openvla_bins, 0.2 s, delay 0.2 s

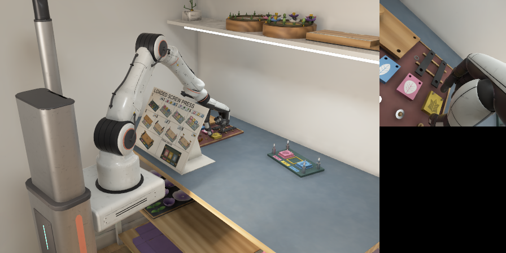R 135 20 1914, 8 95 31, 81 -25 54, 33, tips 21 29 177, 22 104 178, 9 62 105, -14 57 94, -31 55 84. Base. Camera 799, -1 -92 -38

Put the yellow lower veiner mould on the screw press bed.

128 133 130 128 128 128 63 128 128 128 128 128 128 128 128 128 128 128 128 128 128 128 128 128 128
